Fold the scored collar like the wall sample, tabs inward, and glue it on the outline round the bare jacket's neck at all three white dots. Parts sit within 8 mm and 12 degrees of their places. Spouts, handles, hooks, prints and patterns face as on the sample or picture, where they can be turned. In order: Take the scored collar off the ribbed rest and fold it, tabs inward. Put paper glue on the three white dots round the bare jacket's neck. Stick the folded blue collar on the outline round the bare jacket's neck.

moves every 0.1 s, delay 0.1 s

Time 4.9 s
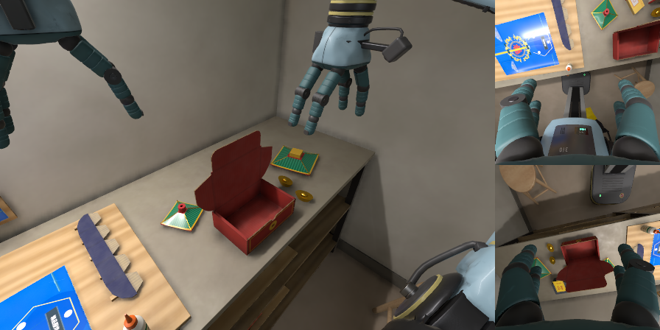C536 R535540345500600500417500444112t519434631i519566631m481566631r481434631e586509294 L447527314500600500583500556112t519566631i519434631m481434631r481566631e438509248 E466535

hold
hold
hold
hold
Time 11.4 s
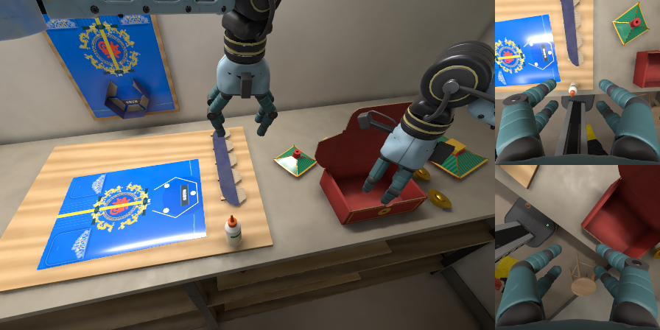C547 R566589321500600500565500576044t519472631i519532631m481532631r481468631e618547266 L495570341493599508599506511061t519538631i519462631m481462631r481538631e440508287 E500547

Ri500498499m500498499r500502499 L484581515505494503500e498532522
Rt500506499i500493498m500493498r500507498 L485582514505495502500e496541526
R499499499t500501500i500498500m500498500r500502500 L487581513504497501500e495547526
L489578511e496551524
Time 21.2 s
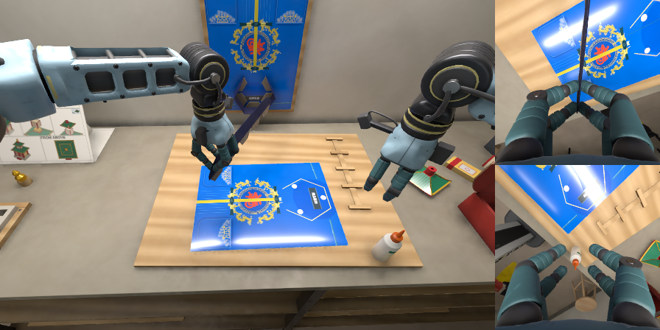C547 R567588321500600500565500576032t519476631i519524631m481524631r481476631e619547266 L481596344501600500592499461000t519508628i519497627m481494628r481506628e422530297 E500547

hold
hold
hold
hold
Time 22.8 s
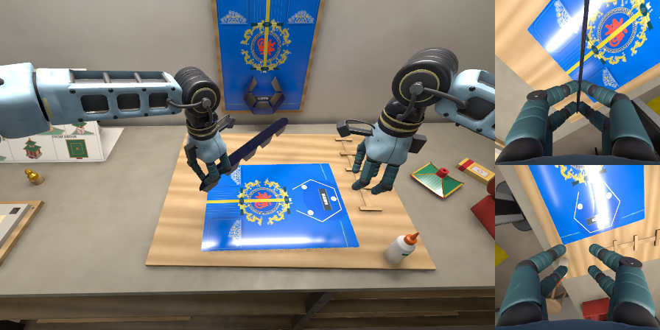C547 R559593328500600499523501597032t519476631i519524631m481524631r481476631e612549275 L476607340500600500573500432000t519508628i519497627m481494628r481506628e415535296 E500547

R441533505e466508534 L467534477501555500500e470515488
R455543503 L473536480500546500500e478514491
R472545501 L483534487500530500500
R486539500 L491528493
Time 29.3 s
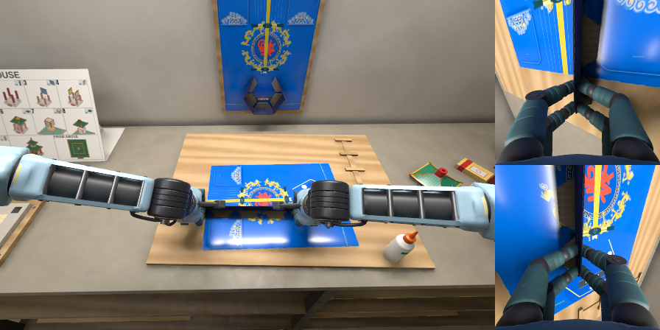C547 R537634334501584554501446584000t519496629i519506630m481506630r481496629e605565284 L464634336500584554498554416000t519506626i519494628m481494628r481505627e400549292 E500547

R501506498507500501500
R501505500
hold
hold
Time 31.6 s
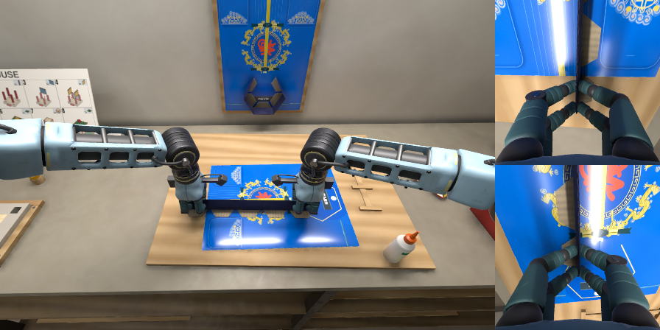C547 R537633336500600499510501599000t519495629i519506630m481506630r481495629e596561291 L464634337499600499507499400000t519506627i519495627m481494628r481505627e409547296 E500547

R491500466495539499500 L508502465495461501500
R486500463498542498500 L512501462498458502500
R482500465499544498500 L517501464500457502500
R479500468499544498500 L520501467500456502500e505493502
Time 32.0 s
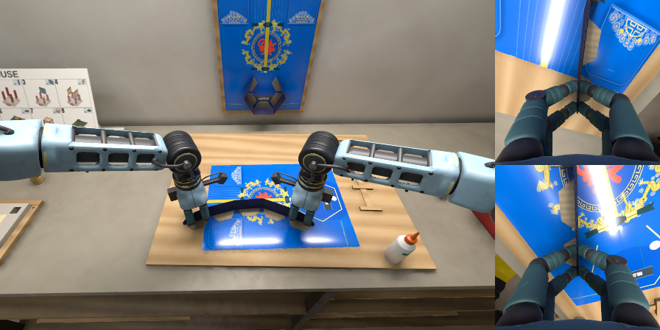C547 R534633327500600495546505589000t519495629i519506630m481506630r481495630e597562290 L466633328499600494543495410000t519507627i519495627m481494628r481506628e408546296 E500547

R477499469500545498500 L523501469500456502500e509493504
R474499472500544498500 L526500471500455502500e514493506
R472499475500544498500 L528500474499455502500r500473482
R470499479499544498500 L530500478499456502500
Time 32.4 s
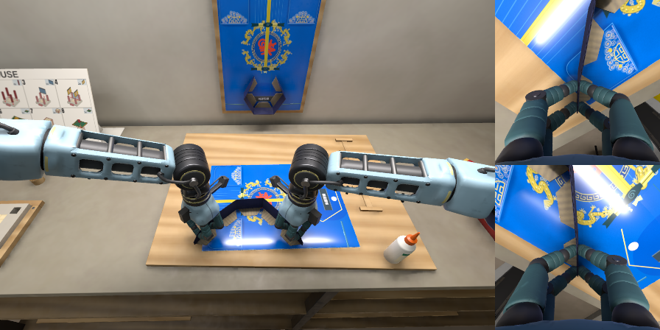C547 R525632317500600495586503551000t519495629i519506630m481506630r481495630e595564291 L474633318500600495584497446000t519507627i519495627m481494628r481506628e411543297 E500547

R469499483499543498500e480504511 L531500482499457502500
R472500487499538498500 L529500486500461502500
R476500491499532498500 L524500489500468502500
R484500494499521499500 L516501493500479501500
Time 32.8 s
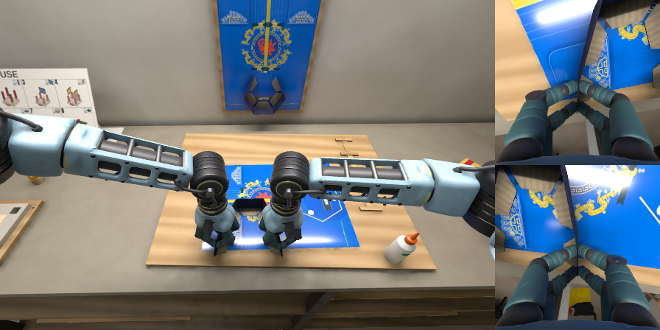C547 R517632313500600495599501514000t519495629i519506630m481506630r481495630e590565294 L482633314500600494598499482000t519507627i519495627m481494628r481506628e416543299 E500547

Ri500469477r500532476
L503501497500495500500
R499500499500502500500 L501501498500497500500
R500500500499507500500 L500501499500493500500
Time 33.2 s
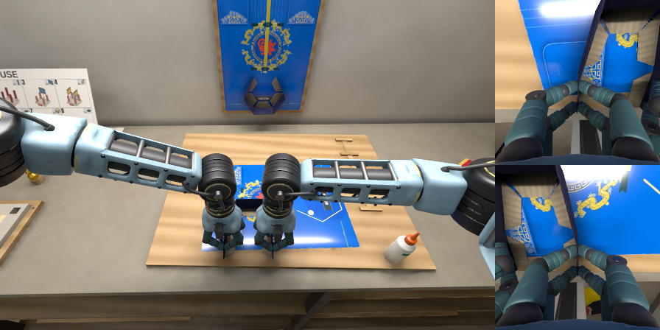C547 R514632312500600494600500500000t519495629i519506630m481506630r481495630e587566295 L485633313500600494600500496000t519507627i519495627m481494628r481506628e419543300 E500547

R500500500499513499500 L500501500499487501500
R500500502499520499500 L500501501499479501500
R500500503500525498500 L500501502500474502500
R500501505500528498500 L500501504500471502500
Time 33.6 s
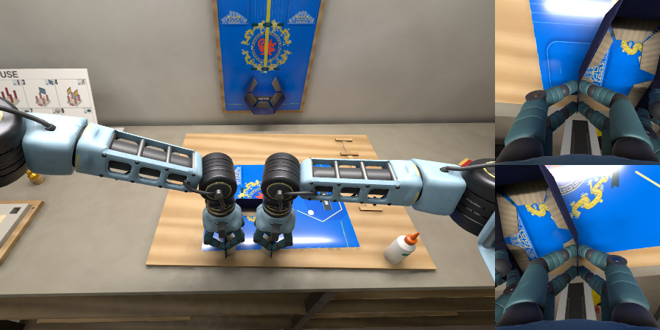C547 R514632312500600494598499482000t519495629i519506630m481506630r481495630e587566295 L485633313500600494599501515000t519507627i519495627m481494628r481506628e420543300 E500547

R500501505499530498500 L499501505500470502500
R500501506499530499500 L499501506500470502500
R500500507499530499500 L499502507500470502500e504499501
R501500508500527499500 L499502507500472502500i500524484r500473480
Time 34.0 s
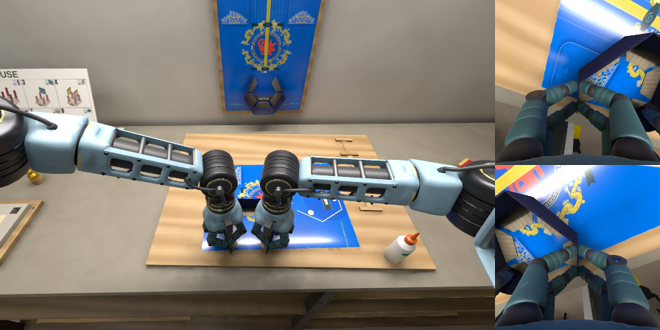C547 R514632314500600494587497451000t519495629i519506630m481506630r481495630e586567295 L485633315500600494589503545000t519507627i519495627m481494628r481505628e420543300 E500547

R501500507500523499500 L499502506500476501500
R501500505500516499500 L499501504500484501500
L499501502500491500500
hold
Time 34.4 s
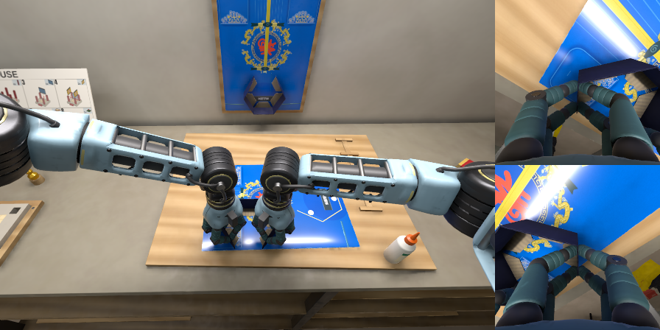C547 R514632316500600495575496434000t519495629i519506630m481506630r481495630e586567295 L485633317500600494578504562000t519507627i519495627m481494628r481505628e421542300 E500547

L500501499
hold
hold
R503499499501493500500 L498500499503507500500
R506498500503486501500 L495500499505516499500
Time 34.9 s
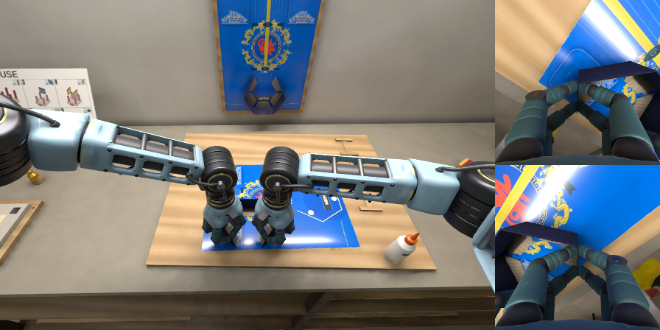C547 R514632317500600495574496433000t519495629i519506630m481506630r481495630e586567295 L485633317500600494577504564000t519507627i519495627m481494628r481505628e421542300 E500547

R511498500504475501500 L490499500505527499500
R515497500503466501500 L486499500503535499500
R518498500502459501500 L483498501502540499500
R519498501501456501500 L482499502501543500500
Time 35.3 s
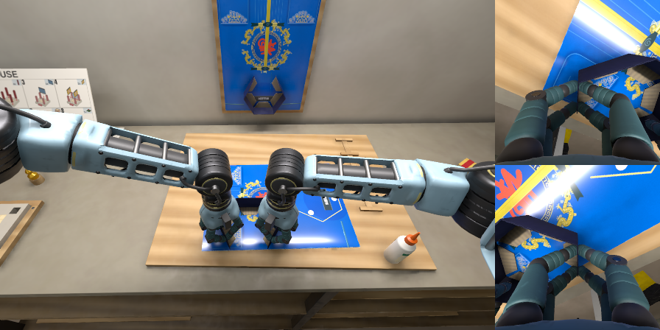C547 R518632317500600499590499456000t519495629i519506630m481506630r481495630e590566293 L482633318500600498592501539000t519507627i519495627m481494628r481505628e417542299 E500547

R519499503500455501500 L482499504501544500500e485498494
R518499505500456501500 L482499505501543500500e489498495
R516498506500462500500 L484498506501537500500
R512498506500469500500t500516491i500476485m500475484r500525483 L486498506501530500500t500489494i500519489m500520488r500479486
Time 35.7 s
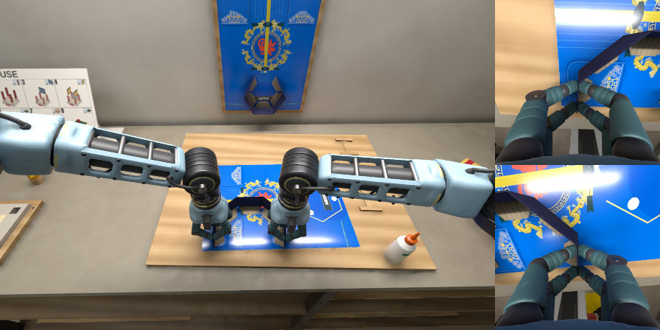C547 R523632318500600500600500498000t519495629i519506630m481506630r481495630e594564291 L477633319500600499600500498000t519507627i519495627m481494628r481505628e413541297 E500547

R507498504500480500500t500506498i500491496m500491496r500509496 L491498504501519500500t500496498i500507497m500507497r500492496
Rt500499500i500501500m500501500r500499500 L495499502t500501500i500499500m500499500r500501500
Rt500497500i500503500m500503500r500497500 L498499500500504500500t500503500i500497500m500497500r500503500
Rt500495500i500504500m500505500r500496500 Lt500504500i500495500m500495500r500504500
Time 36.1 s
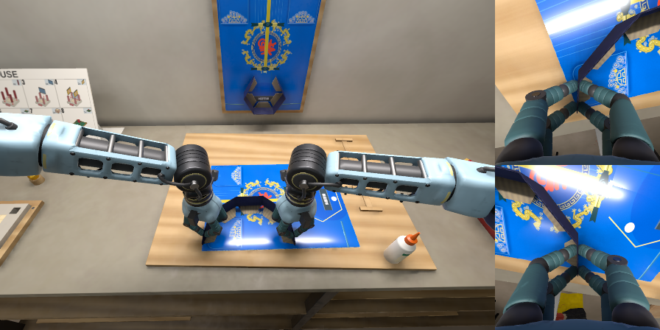C547 R526631320500600500597500525000t519494630i519507630m481507631r481494630e596563290 L474632321500600500596500472000t519508627i519494628m481493628r481507628e411541296 E500547

Rt500483501i500516500m500517500r500483500 Lt500513502i500485502m500486501r500514501
R500500499m500515500 Lt500513503i500485503m500486502r500515502
Rt500490501m500511500r500488500 L500500499m500489502
Rt500497500i500505500r500495500 Lr500506502
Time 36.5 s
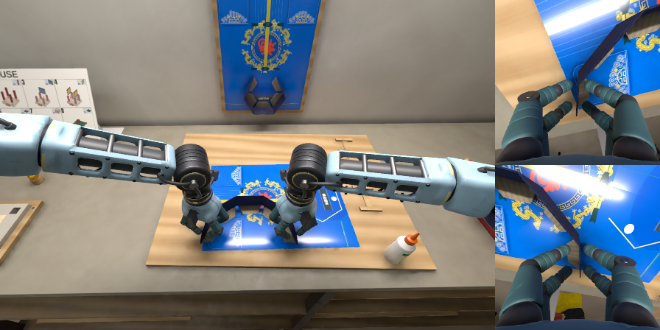C547 R526631320500600500597500526023t519480631i519519631m481520631r481481631e596563290 L473632321500600500596500470021t519519629i519483629m481482629r481518629e411541296 E500547

Rt500499500 Lt500502501i500497501
hold
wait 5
R500492499 L500492499
R500484499 L500484499
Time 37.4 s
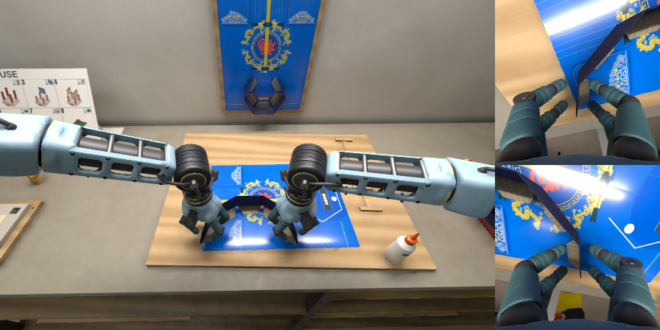C547 R526631320500600500597500526031t519476631i519524631m481524631r481476631e596563290 L473632321500600500596500471031t519524631i519477631m481477631r481524631e411541296 E500547

R500472499 L500471499
R500464499 L500464498
R500464499 L500464499
R500469499 L500470499
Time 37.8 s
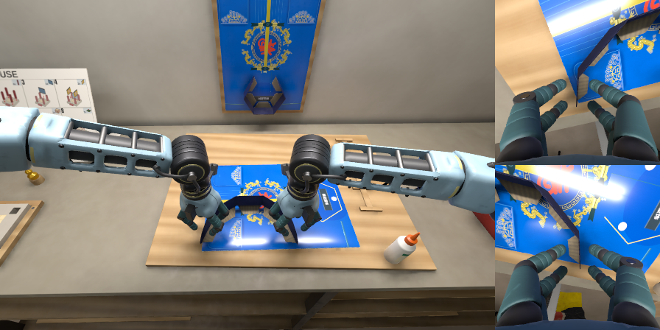C547 R526624320500600500597500526031t519476631i519524631m481524631r481476631e596560290 L473625321500600500596500470031t519524631i519477631m481477631r481524631e409538294 E500547

R500480499 L500481499
hold
L500496499
hold
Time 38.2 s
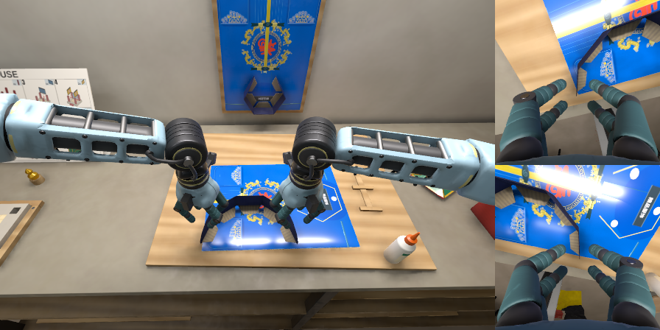C547 R526616320500600500597500526031t519476631i519524631m481524631r481476631e597557290 L473618321500600500596500471031t519524631i519477631m481477631r481524631e408535293 E500547

hold
hold
B496498495
B485494481
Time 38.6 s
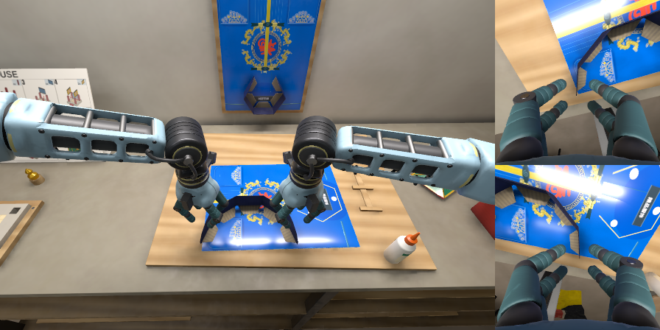C547 R526616320500600499597500526031t519476631i519524631m481524631r481476631e597557290 L474617321500600500596500471031t519524631i519477631m481477631r481524631e408535292 E500547

B470488463
B458484449
B455483445
B460485452
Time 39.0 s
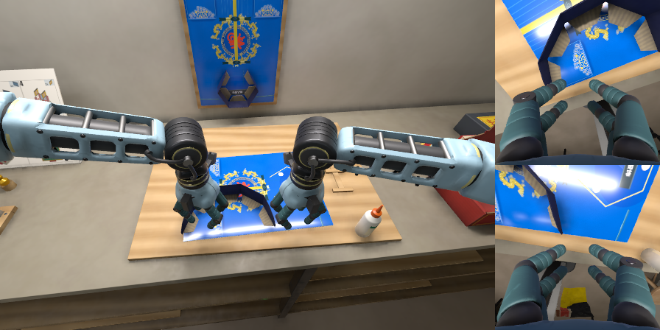C547 R526616319500600500597500526031t519476631i519524631m481524631r481476631e597557290 L473617320500600500596500470031t519524631i519477631m481477631r481524631e407534293 E500547

B473489468
B489496486
hold
hold
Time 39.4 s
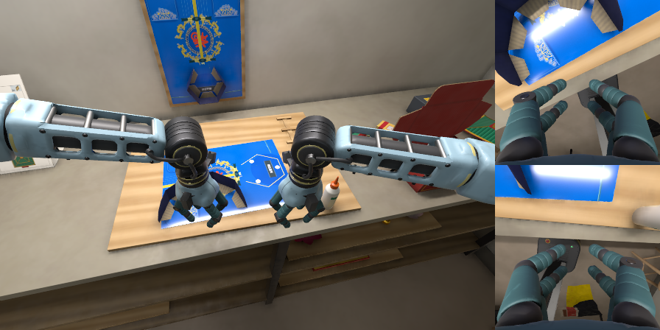C547 R526616321500600500597500526031t519476631i519524631m481524631r481476631e595557293 L473617322500600500596500471031t519524631i519477631m481477631r481524631e407535295 E500547

hold
hold
L502497495
hold
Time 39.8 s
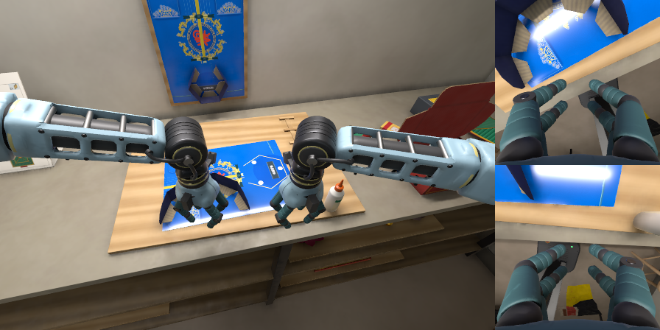C547 R526616320500600500597500526031t519476631i519524631m481524631r481476631e597557291 L473617321500600500596500471031t519524631i519477631m481477631r481524631e407535293 E500547

hold
hold
hold
hold
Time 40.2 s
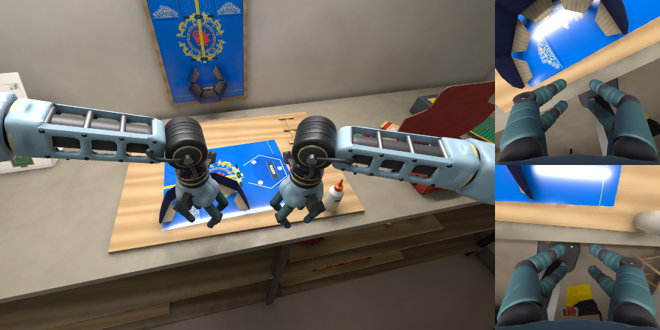C547 R526616320500600499597500526031t519476631i519524631m481524631r481476631e597557290 L473617321500600500596500471031t519524631i519477631m481477631r481524631e408535293 E500547

R510499499504498504500t500491500i500509500m500509500r500491500 L493491496
R520499501510496508500t500486500i500514500m500514500r500486500 L483482494
R533499503520493515500 L468467490500501500500
R543498503529490521500 L456455485500502500500
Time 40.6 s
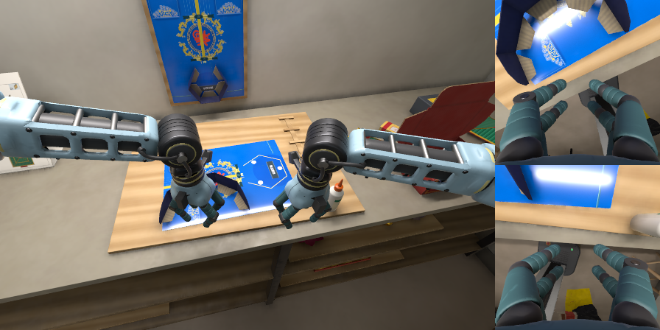C547 R530616320495600505596503528050t519466631i519533631m481533631r481467631e601557287 L470614320500600500596500471031t519524631i519477631m481477631r481524631e406534291 E500547

R547498502537487525500 L447445482500503501500
R547498501542486527500 L442440480500504501500
R546498501545487526500 L441439481500504501500
R545499502546488524500 L443443482e464503449
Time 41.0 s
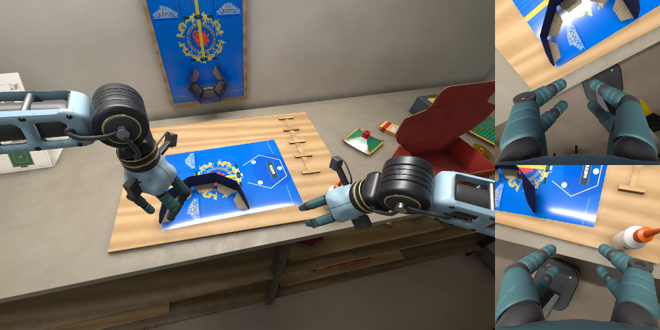C547 R543616323466585540588514545059t519462631i519537631m481538631r481463631e621558261 L454597315500600501595500468031t519524631i519477631m481477631r481524631e390531278 E500547

R544500503544491521500 L454454485499502501500e475503460
R542502503541492519500 L466467489
R542506502537493517500 L478478493
R546514504534495516500 L487487496
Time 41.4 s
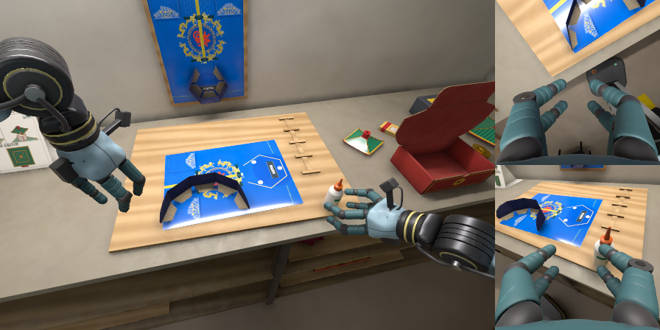C547 R558615325442543569579508561059t519462631i519538631m481538631r481463631e626554232 L439582311501600501594500465031t519524631i519477631m481477631r481524631e380533263 E500547

R547520504529498513500
R536524503519499508500
R522522501
R509515500
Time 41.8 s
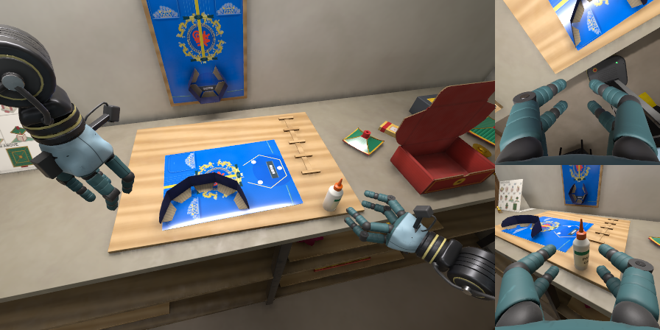C547 R570622326437518575576501564059t519462631i519538631m481538631r481463631e626557236 L437581310500600500594500465031t519524631i519477631m481477631r481524631e379533261 E500547

R502507500501501500500
hold
hold
hold
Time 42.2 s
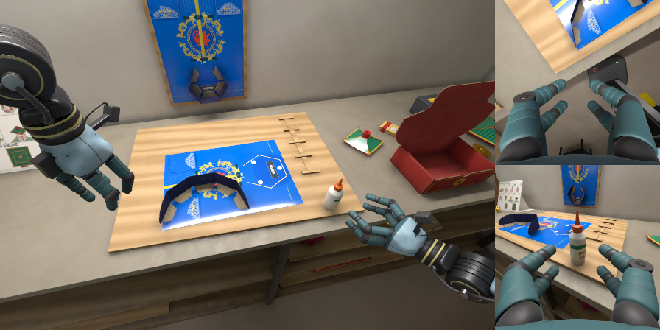C547 R571624326437517576577500564059t519462631i519538631m481538631r481463631e626557237 L437581310500600500594500465031t519524631i519477631m481477631r481524631e379533261 E500547

R494504507
R487508515
R480511523
R477511527t500501500i500499500m500499500r500501500
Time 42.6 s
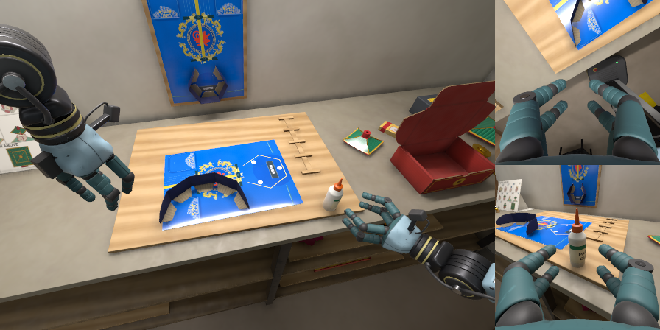C547 R568625329437517576577500564059t519462631i519538631m481538631r481463631e626558240 L437581311500600500594500465031t519524631i519477631m481477631r481524631e379533262 E500547

R478509525t500504500i500493500m500493500r500507500
R482506520i500496500m500495500r500504500
R485504516t500503500i500495500m500495500r500505500
R488503513500500500500t500501500i500500501m500499500r500500501
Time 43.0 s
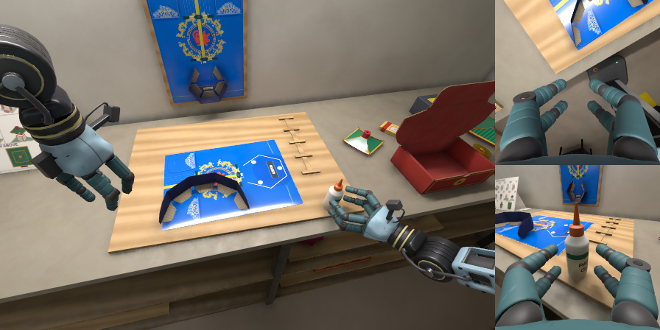C547 R562628337437517576577500564052t519466631i519534631m481533631r481467631e624562250 L437581310500600500594500465031t519524631i519477631m481477631r481524631e379533261 E500547

R491501509t500501500
Rr500499500
hold
Rt500505500i500495499m500495500r500505499
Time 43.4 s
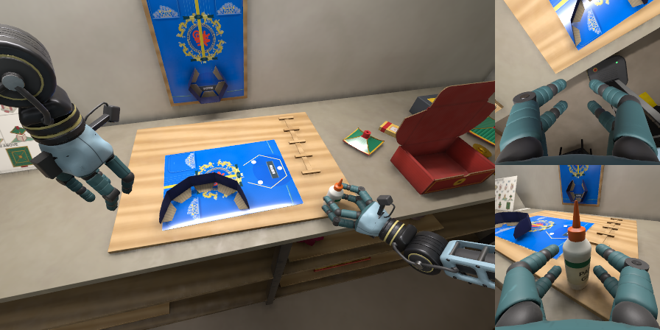C547 R559629340437517576577500564051t519467631i519534632m481533631r481467631e622563254 L437581310500600500594500465031t519524631i519477631m481477631r481524631e379533261 E500547

Rr500505500
Rt500505500i500495499m500495500r500505500
Rt500505500i500495500m500495500r500505500
Rt500505500i500496500m500495500r500505500
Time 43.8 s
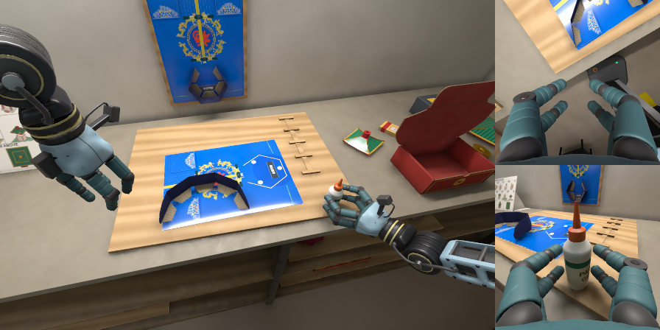C547 R559629340437517576577500564041t519472631i519529631m481528631r481471631e622564254 L437581310500600500594500465031t519524631i519477631m481477631r481524631e379533261 E500547

Rt500505500i500496500m500495500r500505500
Rt500499500i500496500m500499500r500505500
Rt500501500i500500501r500501500
Rt500504499i500495499m500494499r500505499
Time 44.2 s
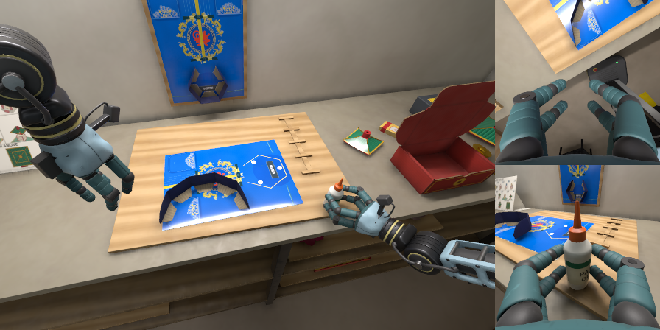C547 R559629340437517576577500564035t519474631i519526631m481526631r481475631e622564254 L437581310500600500594500465031t519524631i519477631m481477631r481524631e379533261 E500547

Rt500508498i500490497m500488497r500510497
Rt500509498i500486496m500485496r500514496
Rt500508498
Ri500488497
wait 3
R500498499
R500493499
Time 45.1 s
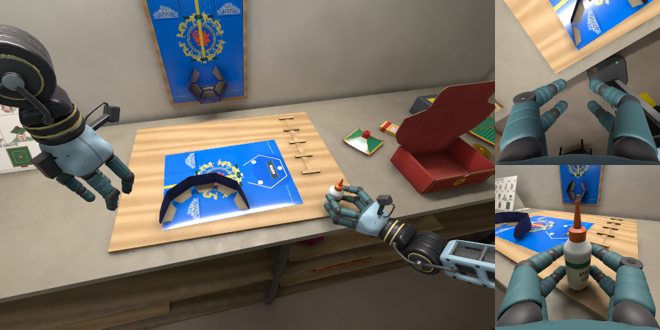C547 R559629340437517576577500564031t519477631i519524631m481524631r481476631e622564254 L437581310500600500594500465031t519524631i519477631m481477631r481524631e379533261 E500547

R500485499
R500474499
R499464499
R500457499
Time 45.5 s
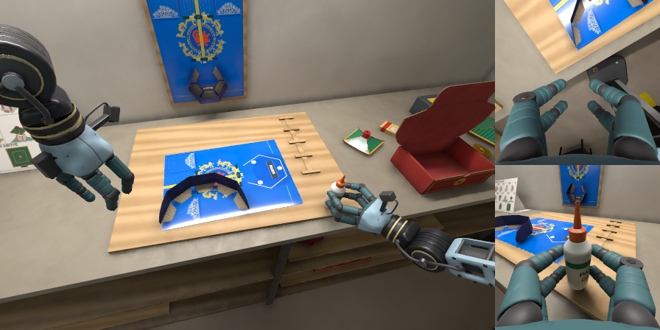C547 R559624340437518576577500564031t519477631i519524631m481524631r481476631e623562252 L437581310500600500594500465031t519524631i519477631m481477631r481524631e379533261 E500547

R499456499
R500461499
R500470499
R500481499
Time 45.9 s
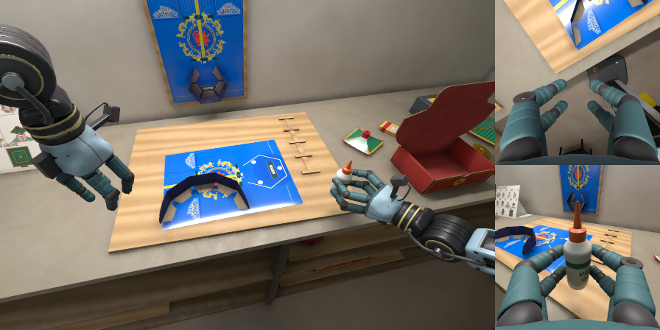C547 R559611340437518576577500564031t519477631i519524631m481524631r481476631e625558245 L437581310500600500594500465031t519524631i519477631m481477631r481524631e379533261 E500547

hold
hold
hold
hold
hold
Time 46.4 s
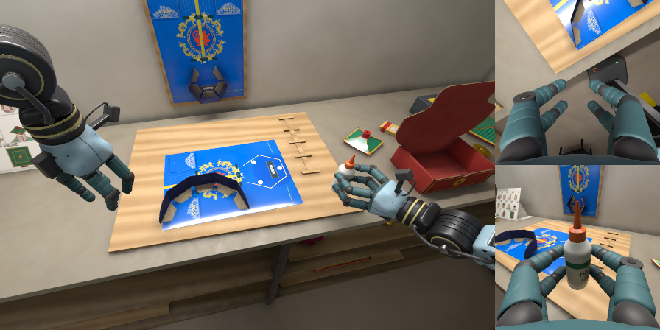C547 R559608340437517576577500564031t519477631i519524631m481524631r481476631e626557242 L437581310500600500594500465031t519524631i519477631m481477631r481524631e379533261 E500547

hold
R499500499
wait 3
R496499504495502505500
R493499511489504512500
R488499519480508522500
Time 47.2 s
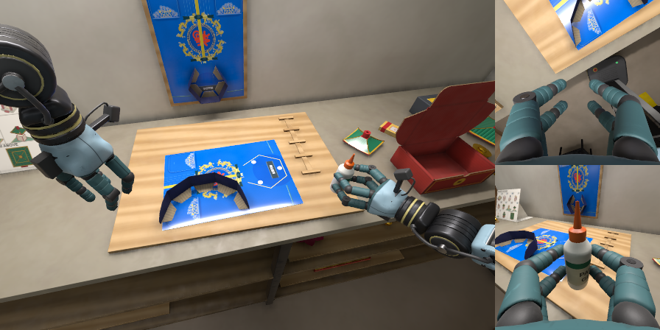C547 R559608341437518576577504563031t519477631i519524631m481524631r481476631e626557243 L437581310500600500594500465031t519524631i519477631m481477631r481524631e379533261 E500547

R486499524472511529500
R485499525467513535500
R485499524465514538500
R486499523465516540500e493502525
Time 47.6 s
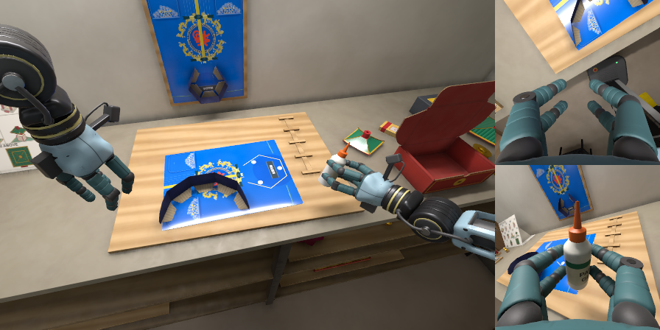C547 R554608350440521577574552543031t519477631i519524631m481524631r481476631e624559251 L437581310500600500594500465031t519524631i519477631m481477631r481524631e379533261 E500547

R487499522465517541500e492501525
R488499521465517541500
R488499520465518541500
R488499519466518541500
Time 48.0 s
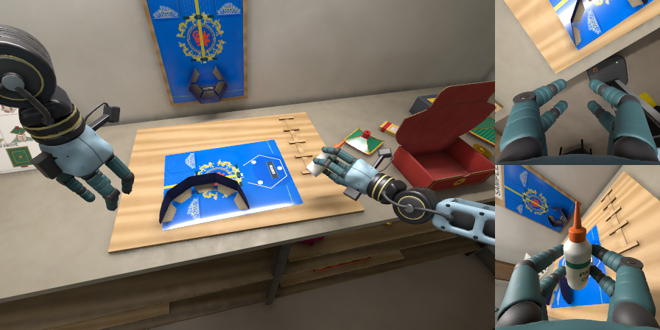C547 R550608356444525579550586509031t519477631i519524631m481524631r481476631e622559257 L437581310500600500594500465031t519524631i519477631m481477631r481524631e379533261 E500547

R489499519467519541500
R489499519467520541500
R489499519468520542500
R489499519468521542500
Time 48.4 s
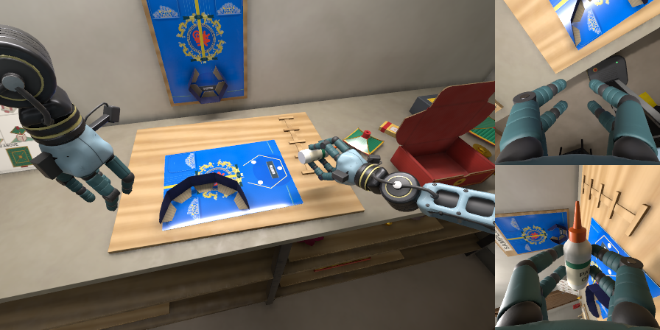C547 R546608364448530580498593464031t519477631i519524631m481524631r481476631e619559265 L437581310500600500594500465031t519524631i519477631m481477631r481524631e379533261 E500547

R489499518469521542500
R489499519470522542500
R489500519470522542500
R489500519471523542500e485499522
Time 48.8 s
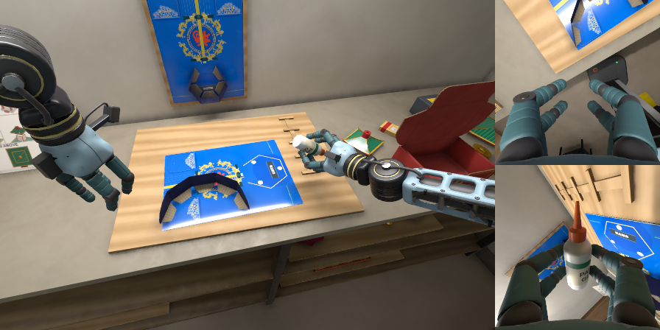C547 R543608369452533581453569444031t519477631i519524631m481524631r481476631e616559270 L437581310500600500594500465031t519524631i519477631m481477631r481524631e379533261 E500547

R488500520472523542500e485502520
R487500521472524542500e483504521
R487501522473525543500e482509520
R486503524473525543500
